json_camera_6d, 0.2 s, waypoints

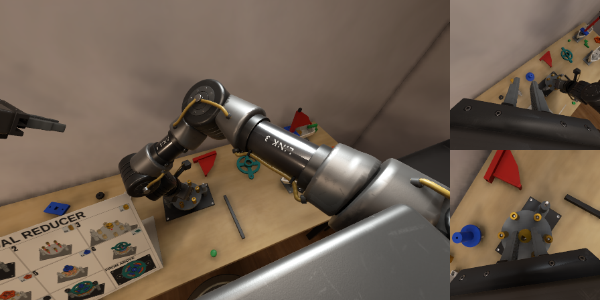R -151 157 690, 16 31 94, 91 31 -26, 25. L -429 -62 450, 32 9 94, 87 37 -33, 23. Base. Camera 711, 0 -66 -75
{"right": {"position": [-0.151, 0.157, 0.690], "rotation": [0.370, -0.899, 0.235, 0.914, 0.308, -0.263], "gripper": 0.025}, "left": {"position": [-0.429, -0.062, 0.450], "rotation": [0.376, -0.926, -0.038, 0.871, 0.367, -0.325], "gripper": 0.023}, "base": [0.000, 0.000, 0.000]}

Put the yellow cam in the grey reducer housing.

{"right": {"position": [-0.151, 0.160, 0.693], "rotation": [0.384, -0.894, 0.230, 0.907, 0.320, -0.273], "gripper": 0.000}, "left": {"position": [-0.429, -0.063, 0.450], "rotation": [0.376, -0.926, -0.038, 0.871, 0.367, -0.325], "gripper": 0.023}, "base": [0.000, 0.000, 0.000]}
